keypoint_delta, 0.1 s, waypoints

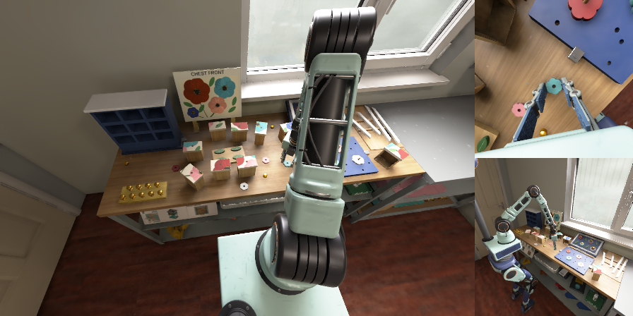R 255 716 499, 6 99 9, 85 0 -53, 37. Base. Head -8 54. Camera 741, 0 81 59, 100 0 0

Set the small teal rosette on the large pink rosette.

R504479502507500495493500505 B500500500 E501500
